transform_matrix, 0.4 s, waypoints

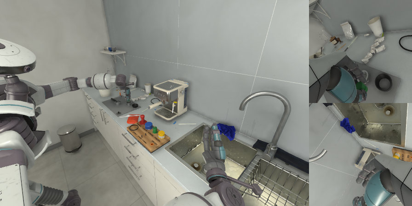R 682 -590 325, 52 49 70, 47 53 -71, 36, tips 21 30 153, 34 86 155, 9 86 155. L 790 355 125, 0 1 -100, -55 -83 0, 15, tips 22 -40 152, 34 -76 154, 8 -76 154. Base. Camera 217 -811 696, 55 71 -45, 77 -63 -5
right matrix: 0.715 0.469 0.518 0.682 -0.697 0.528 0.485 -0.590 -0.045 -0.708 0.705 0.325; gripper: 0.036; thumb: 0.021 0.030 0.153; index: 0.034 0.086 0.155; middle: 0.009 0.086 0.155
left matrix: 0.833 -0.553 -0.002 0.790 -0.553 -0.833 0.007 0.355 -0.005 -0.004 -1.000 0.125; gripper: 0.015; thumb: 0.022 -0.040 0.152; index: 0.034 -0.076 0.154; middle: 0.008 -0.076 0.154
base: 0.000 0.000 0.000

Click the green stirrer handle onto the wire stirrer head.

right matrix: 0.715 0.469 0.519 0.682 -0.698 0.527 0.485 -0.590 -0.047 -0.709 0.704 0.325
left matrix: 0.543 -0.840 -0.003 0.772 -0.840 -0.543 0.001 0.226 -0.002 0.002 -1.000 0.167; gripper: 0.001; thumb: 0.023 -0.054 0.148; index: 0.033 -0.069 0.152; middle: 0.008 -0.069 0.152
